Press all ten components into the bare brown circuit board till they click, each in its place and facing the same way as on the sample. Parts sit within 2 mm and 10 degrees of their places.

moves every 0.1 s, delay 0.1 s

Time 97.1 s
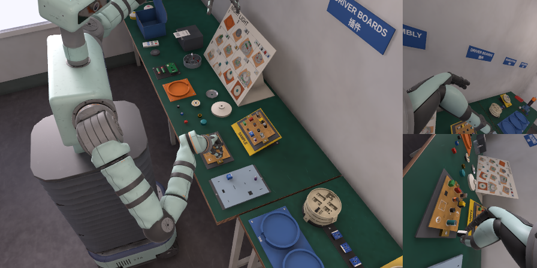C550 R516749438550585485535495593002t513528604i514549605m506537553e467717349 L516641503519545413402499479081t513510603i518411604m503411605e431660572

R503500533499538499500
R501503526499529500500
R500506515499518500500
R499507506499508500500
R499505500
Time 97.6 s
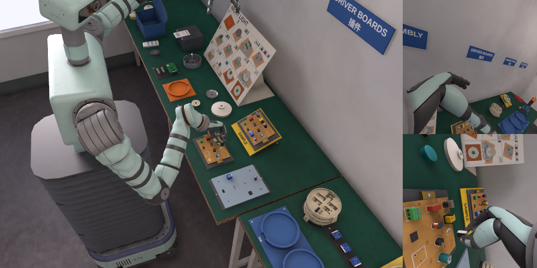C550 R517751452536585461578495562002t513528604i514549605m506537553e459737387 L516642504519545413402499479081t513510603i518411604m503411605e431660572

hold
hold
hold
R499504500
R499509500
R500508499
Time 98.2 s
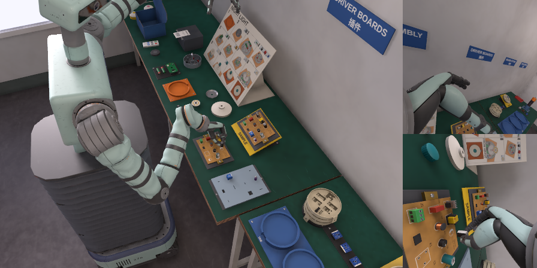C550 R517753452536585460579495561002t513528604i514549605m506537553e458737388 L516642504519545413402499479081t513510603i518411604m503411605e431660572

R500505499t502511497m500501499
R499503499
R499501499
R499500499
R499500499
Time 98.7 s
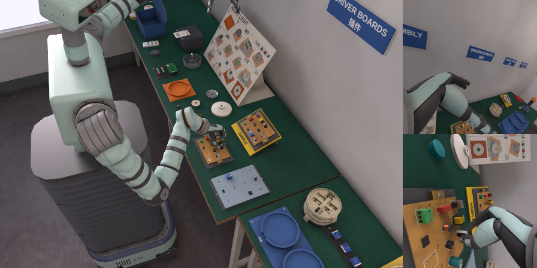C550 R517756452536585461579495561003t513528604i514549605m506538553e458737387 L516642504519545413402499479081t513510603i518411604m503411605e431660572

hold
hold
Rt501508497i501492497
Rt500503499i500497499
Rt500499500i500501500
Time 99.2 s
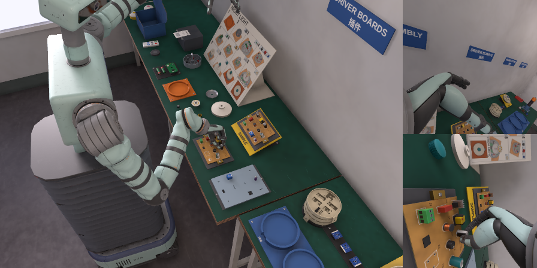C550 R517756452536585461579495561003t513528604i513549605m506538552e458737387 L516642504519545413402499479081t513510603i518411604m503411605e431660572

Rt500499500i500501500
Rt500498500i500502500
Rt500498500i500502500
Rt501497500i500503500
Ri500503500m500500501
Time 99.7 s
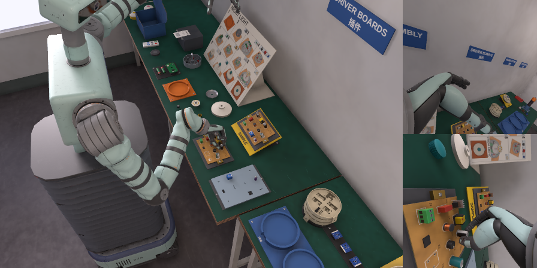C550 R517756452536585461579495561007t513526605i513552605m506538552e458738387 L516642504519545413402499479081t513510603i518411604m503411605e431660572

Rt500499500m500500502
Rm500498506
Rm500499507
R500498500m500500504
R500497500m499501503
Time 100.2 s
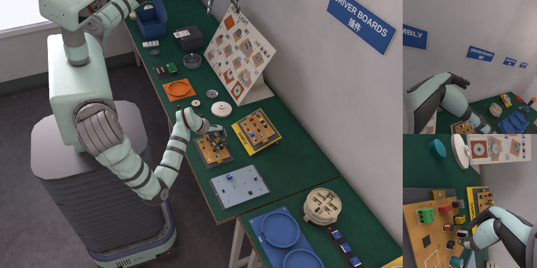C550 R517756452536585461579495561009t513524605i513554605m506537558e458738387 L516642504519545413402499479081t513510603i518411604m503411605e431660572

R499495499
R499492499501500499500
R497491498501499499500m500500502
R494492496501499499500e501500494
R491495494501499499500
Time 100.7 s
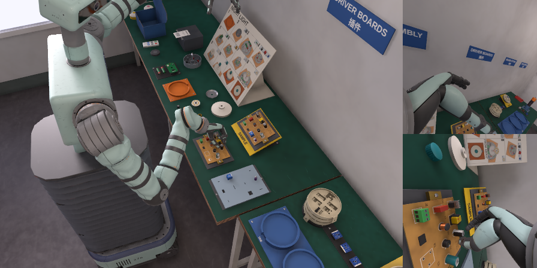C550 R517754452537585462578494562009t513524605i513554605m505537561e458738387 L516642504519545413402499479081t513510603i518411604m503411605e431660572

R490498493
R493502495500500499500m500499501
R498505498
R500507498
R501509498
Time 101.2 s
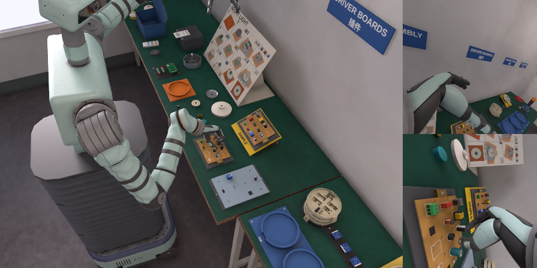C550 R514754450539584462578492563009t513524605i513554605m505536562e456738384 L516641504519545413402499479081t513510603i518411604m503411605e431660572

R502511497i500501500
R502514496
hold
Ri500501501
hold
